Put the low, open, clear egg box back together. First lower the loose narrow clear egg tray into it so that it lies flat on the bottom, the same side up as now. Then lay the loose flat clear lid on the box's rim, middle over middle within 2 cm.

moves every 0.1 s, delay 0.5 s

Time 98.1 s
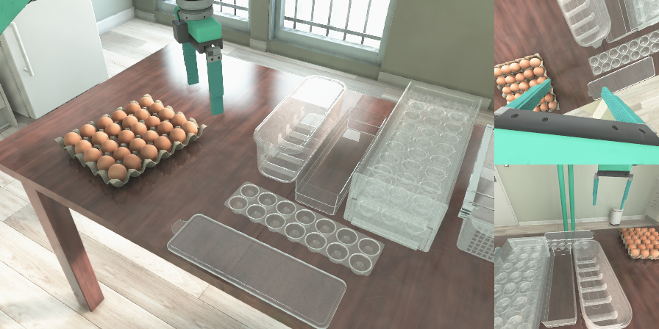C540 R480618442502600499544498410128e389563476

hold
R505504496499498500500
R513509490499496500500
R518513486497492500500
R519513485495486501500
R517512486494483501500
R514511488494483500492
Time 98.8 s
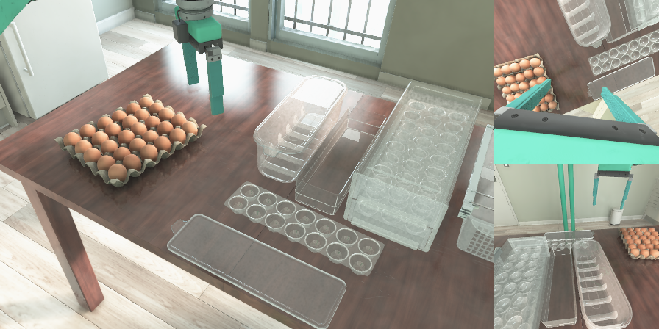C540 R481618441503600499545498411128e390564476

R512509490494483500500e507507500
R512508490494482500492
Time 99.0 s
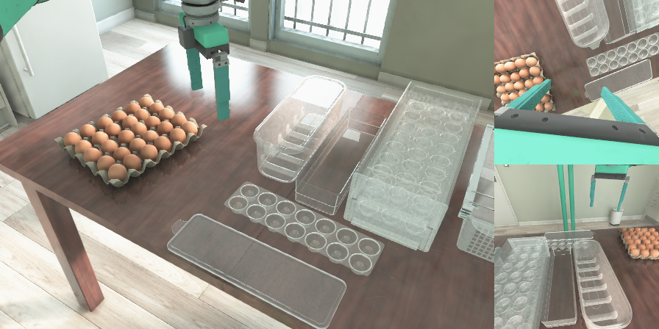C540 R485621438502600497550496413128e394566476

R513508489494482500500
R513508489494483501491
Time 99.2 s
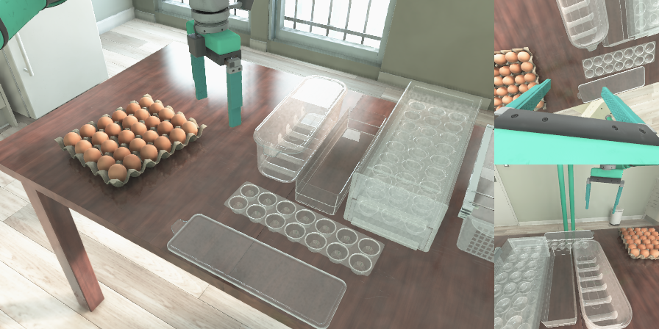C540 R489624435502600493561493421128e398568476

R513508490494483501500
R512508490494483500491
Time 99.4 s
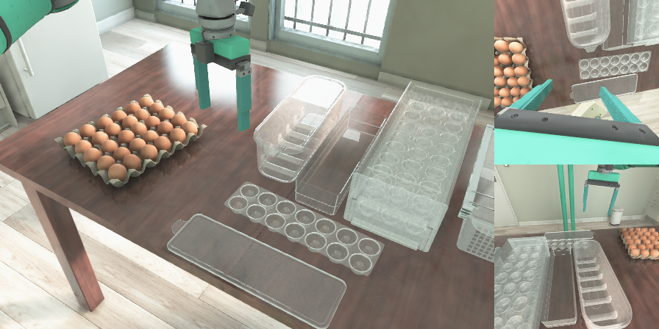C540 R491626433503599489568490427120e399570476

R512508490494483500500e502509499
R513508490494483500492
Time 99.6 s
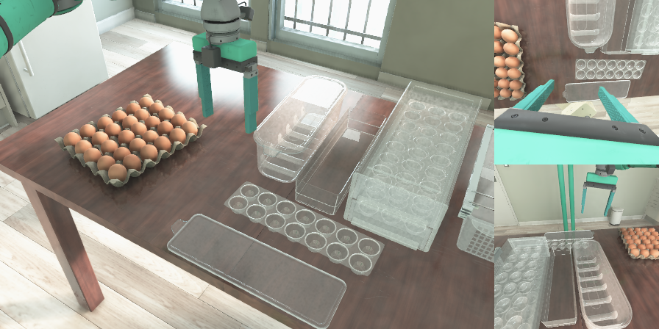C540 R494628431505599485580487441111e401572476

R513509490494483500500
R513509490494482501491
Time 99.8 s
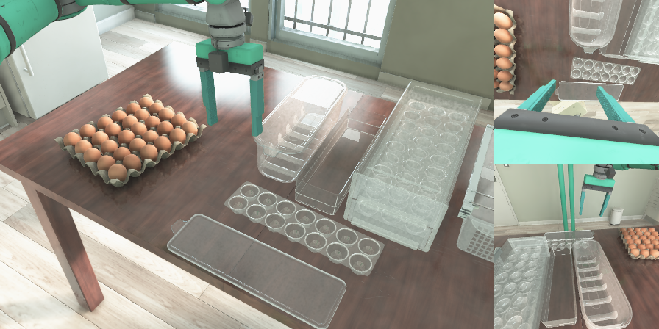C540 R497630428506598481587485453103e403575476

R513509491494482501500
R512509491494483500491
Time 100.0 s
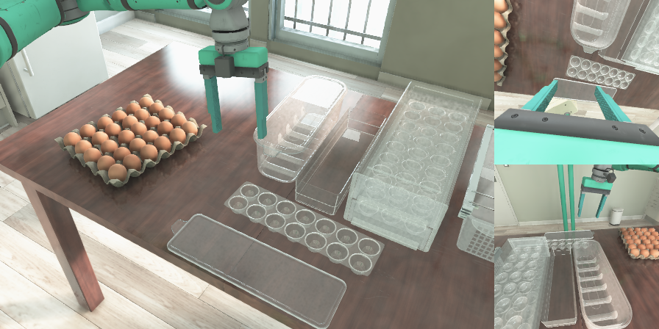C540 R500632426509597477592484465094e404577475

R512509491494483500500e500510499
R513509491494482500491
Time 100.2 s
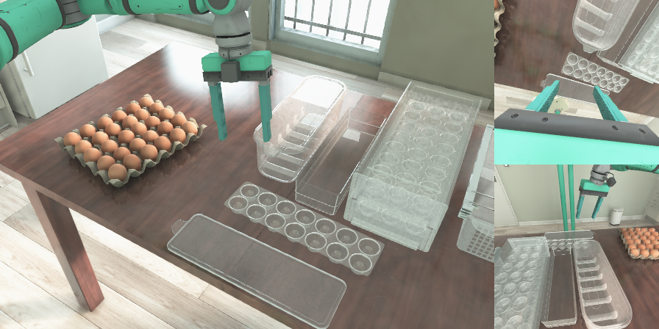C540 R503634424512596474596483479086e404580475

R513509490495482500500
R512510491494483501491
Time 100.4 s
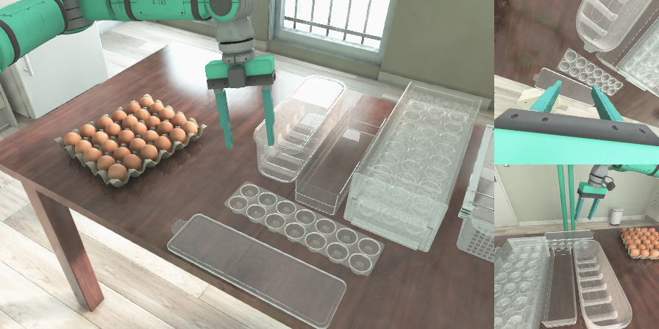C540 R506636422514595472598483493077e405583475

R513510491494484501500
R513509491494483500492
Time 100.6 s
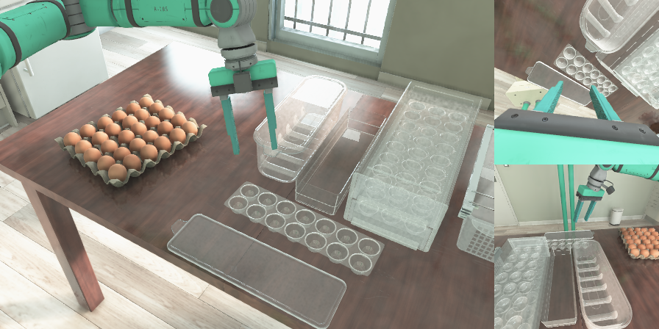C540 R508638420518593469598483507068e405585475

R513510491494483500500
R512510493494483500496e499512497
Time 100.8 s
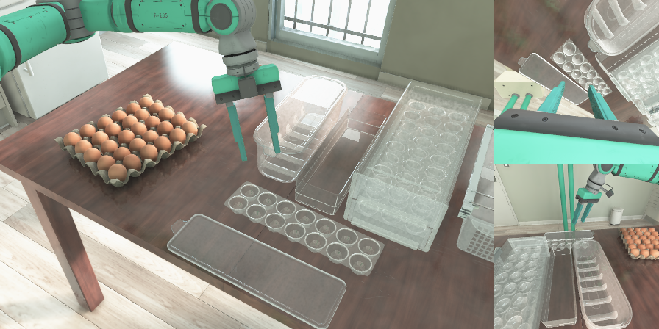C540 R511640418523592469596484522059e405588474

R511511494494482500500
R510511495494482501500
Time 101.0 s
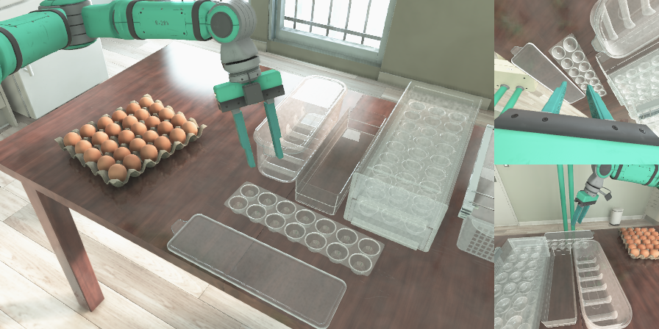C540 R514642416526591467593486535050e406591473

R511512494494482501500
R512514493495483500500
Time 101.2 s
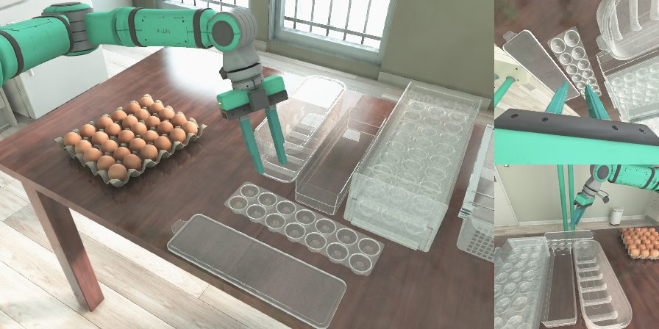C540 R517644414530589466587488547042e406595472

R513517492495485500500
R515522491496487500500
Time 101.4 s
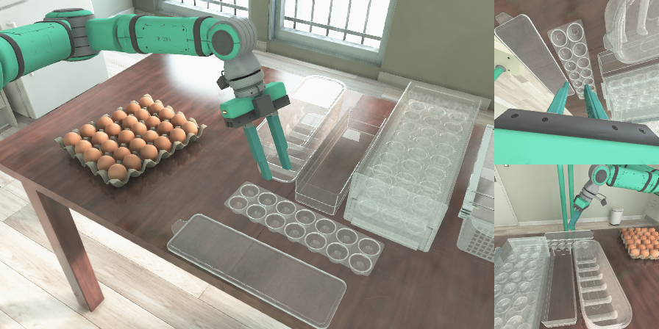C540 R520647412534588467580491559038e406597471

R514523491497491500500
R511522492e508512494
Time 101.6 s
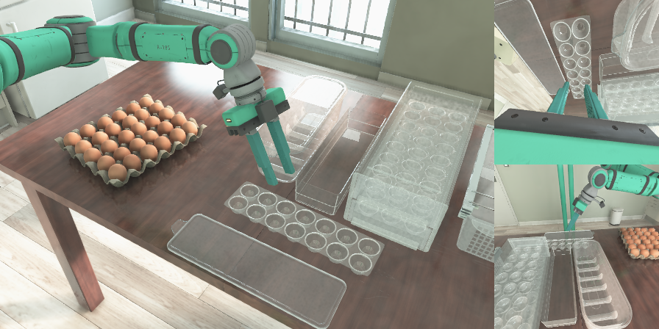C540 R522650411538587468571495570038e406601470

R507518495500499500500
R504512496
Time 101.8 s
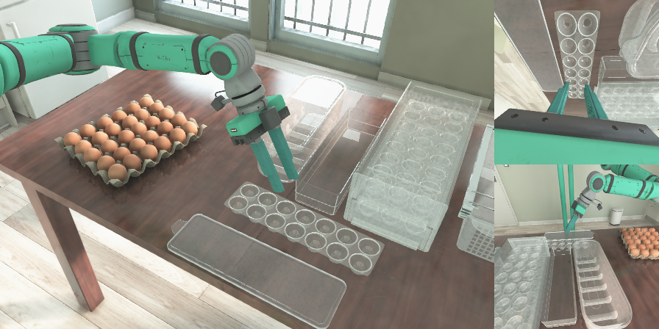C540 R525653409542586469562498578038e407606469

R502507498
hold
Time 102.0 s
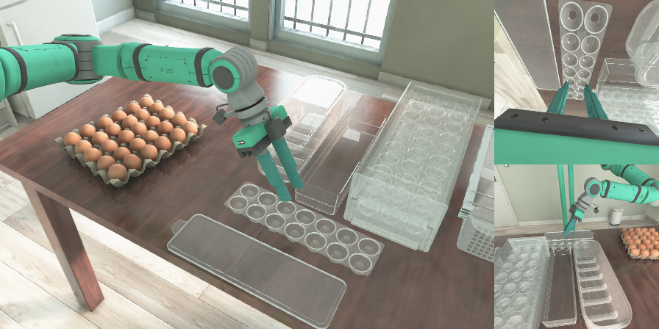C540 R528659407544585470557500583038e409610466

hold
hold
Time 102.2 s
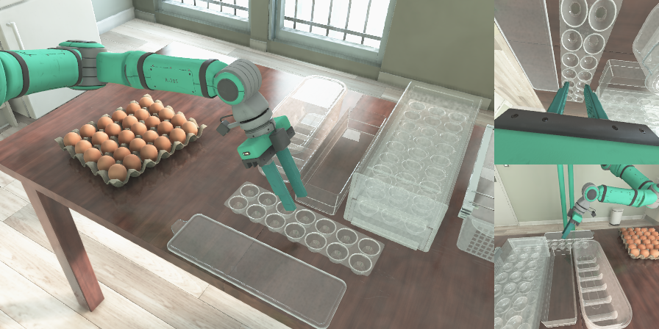C540 R530663406544585470556500583038e410612466

hold
hold
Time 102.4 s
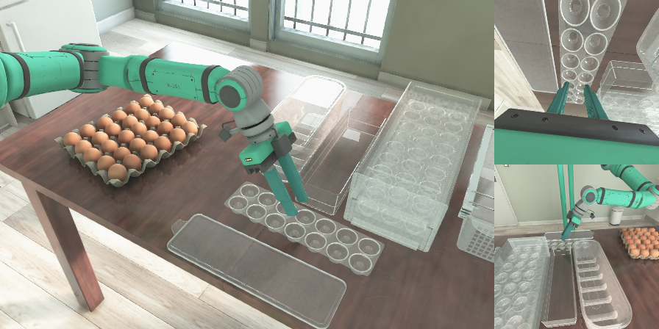C540 R530664406544585470556500583038e411613465

hold
R500499499
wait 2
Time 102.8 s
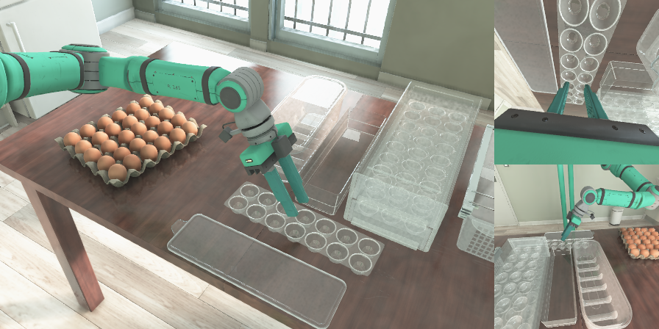C540 R530665406544585470556500583038e411613465

R500502500
R502510498
R505518496
R505520496
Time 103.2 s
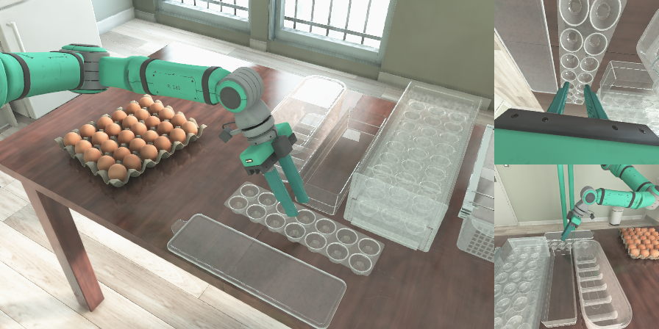C540 R530664405544585470556500583038e411613465

R504519496
R503514498
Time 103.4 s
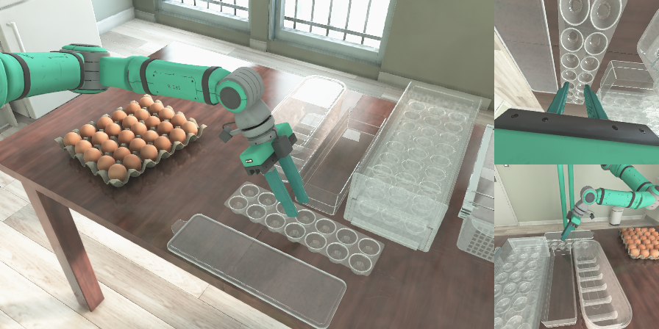C540 R530664405544585470556500583038e411613465

R502510499
R501505499
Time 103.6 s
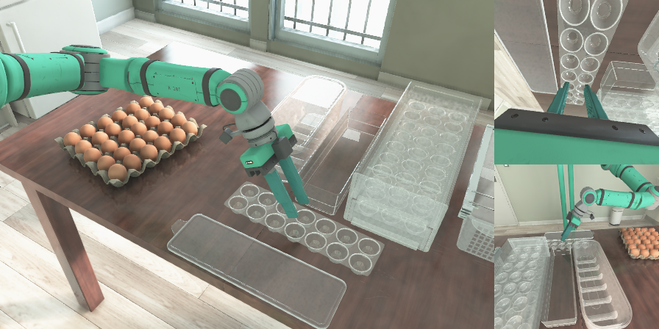C540 R531667405544585470556500583038e412616464

hold
hold
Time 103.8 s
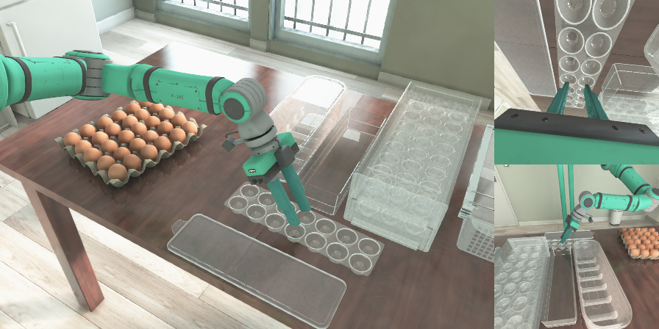C540 R532672404544585470556500583038e412618462

R500500500500500500462
hold
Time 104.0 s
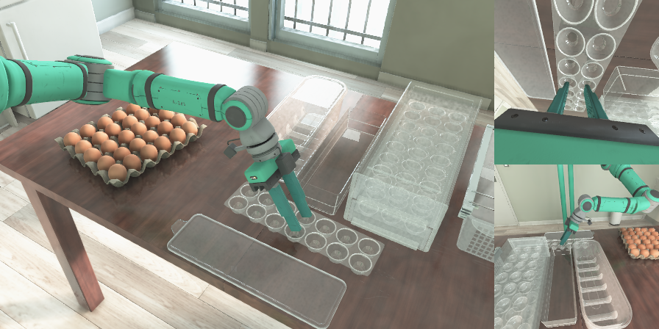C540 R533675404544585470556500583038e412619462

hold
hold
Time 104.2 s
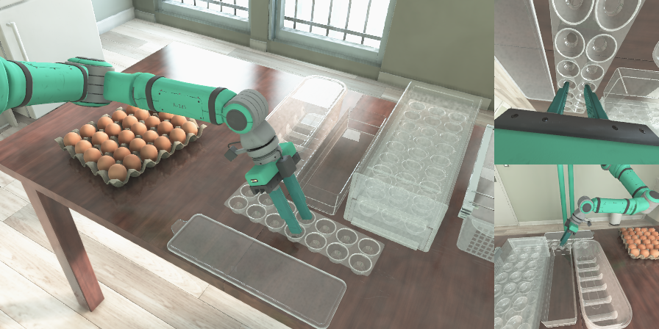C540 R533676403544585470556500583038e412620462

hold
hold
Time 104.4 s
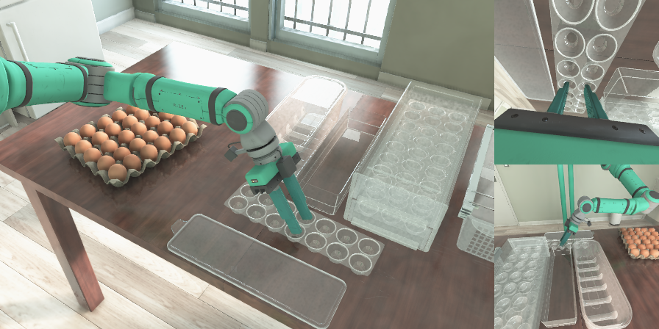C540 R533676403544585470556500583028e412620462

hold
hold
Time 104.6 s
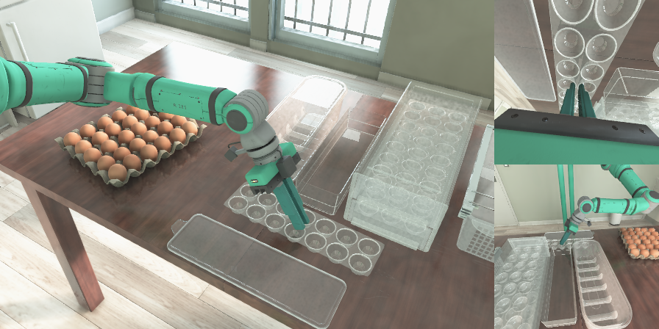C540 R533676403544585470556500583008e412620462

R500500501
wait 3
R500488500e502491505
R500474500e504484508
R500461500e506479509
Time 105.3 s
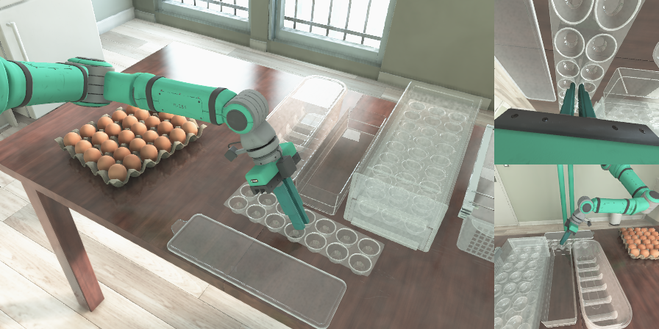C540 R533676404544585470556500583008e412620462

R500451500e507475510
R500447500e508471511
R500446500e508470510
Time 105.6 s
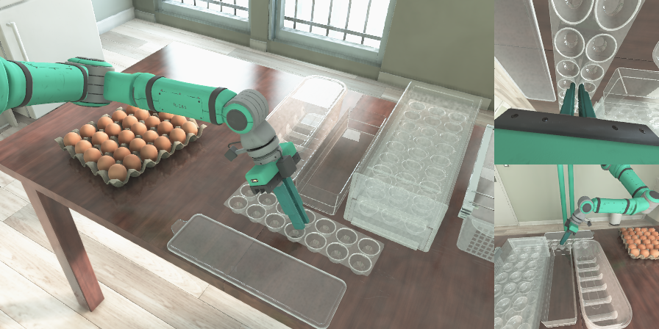C540 R533675404544585470556500583008e413618462

R501447501500497500500e508470509
R503450504500493500500e508471507
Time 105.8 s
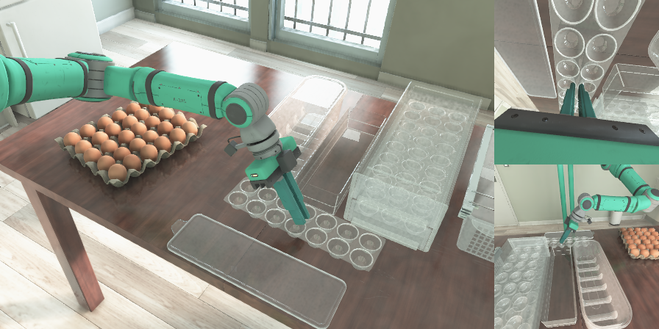C540 R533668404544585471556500583008e414614464

R506461508499488500500e507477505
R508473513499484500500
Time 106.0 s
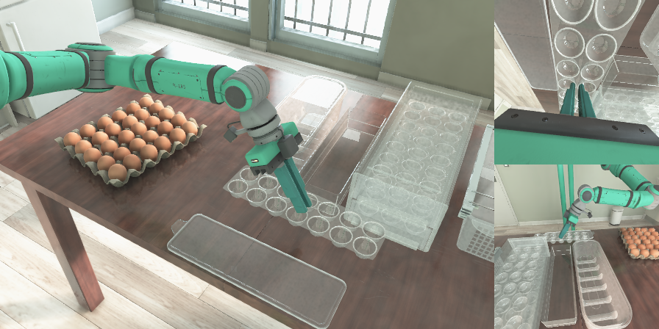C540 R533657404544585471556500583008e416607467

R511482518500482500500
R513489521500482500500
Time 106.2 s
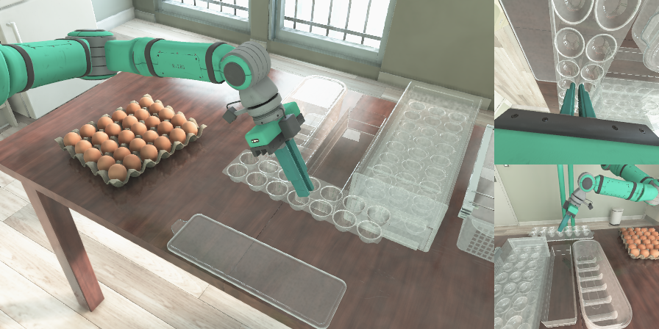C540 R533645404544585471555500583008e418600469

R515494523500482499500
R515497525501481499500
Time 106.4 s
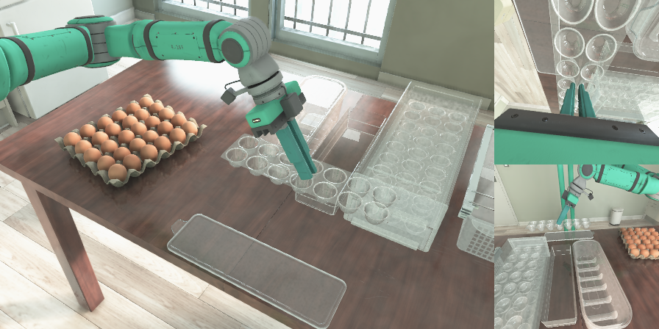C540 R534634405546585474549500587008e419595470

R514499524501481500500
R514500524500481500500
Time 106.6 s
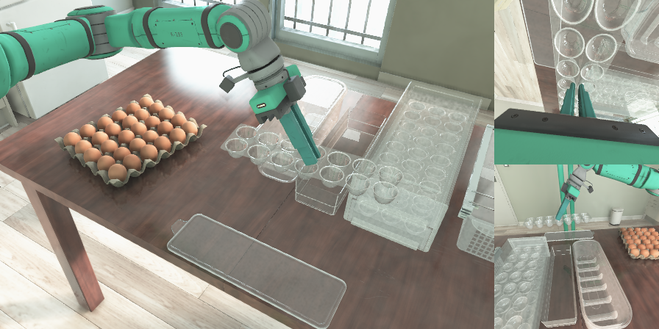C540 R536629408549585480537500593008e421592470

R514500524500482500500e511494498
R513500524500482500500
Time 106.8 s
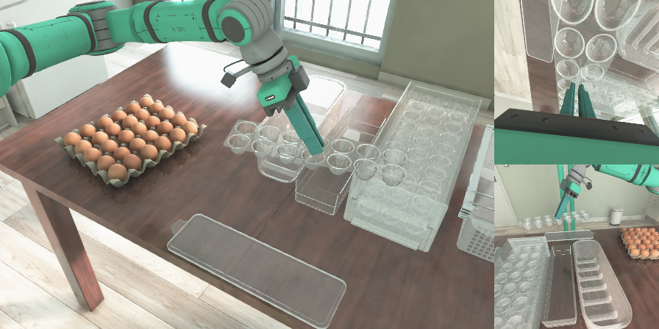C540 R539627413551585487524501597008e422591470

R514499524501481500500
R513499525501481500500
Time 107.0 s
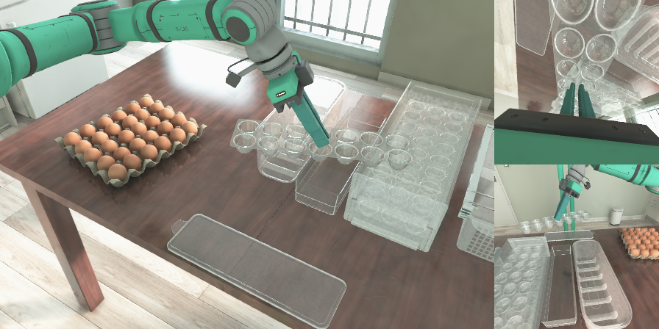C540 R542627419553585495509500600008e424590470

R513500524500482500500
R513500524500482499500
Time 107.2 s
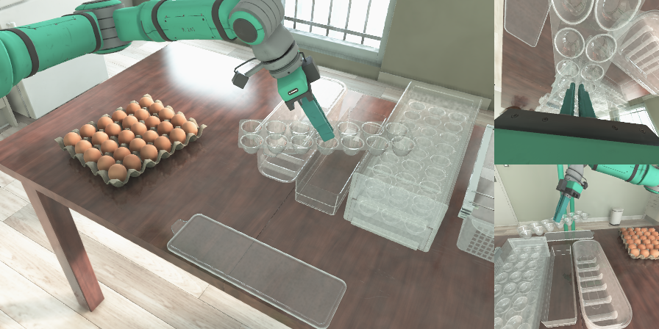C540 R545627424553585502495500600008e427589469

R513499523501481499500e517494494
R512499524501481500500e519492493
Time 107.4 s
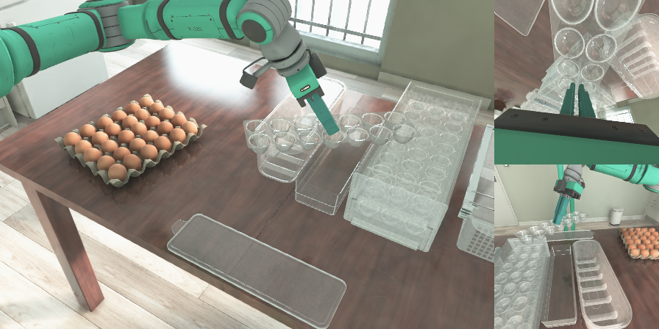C540 R548627429552585510481501598008e430588468

R512500523500482500500e520494492
R512500524500482500500
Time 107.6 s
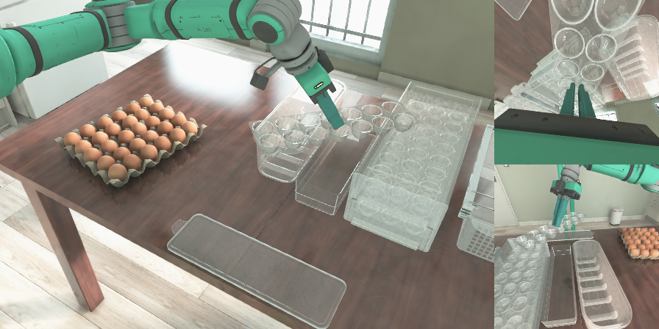C540 R551627435550585517467500594008e434588467

R512500523501482500500
R511501522501482500500
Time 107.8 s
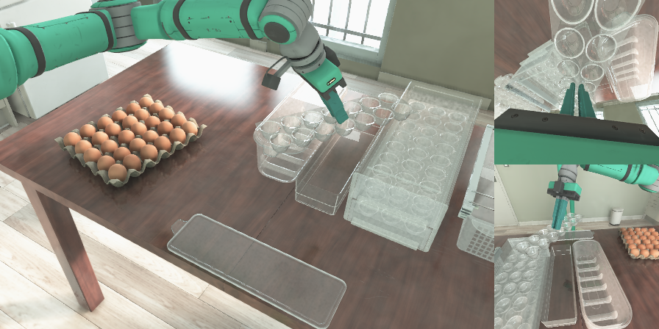C540 R554627440547585524454500589008e437587466

R510503520500484500500
R509506518500487499500
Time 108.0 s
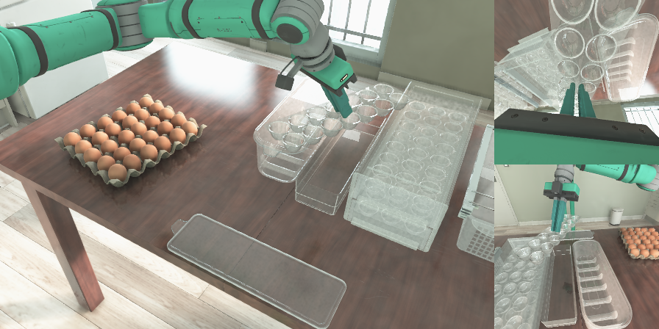C540 R557627445543585531442500581008e442586464

R508511515501490499500
R507515512501494500500e508503494
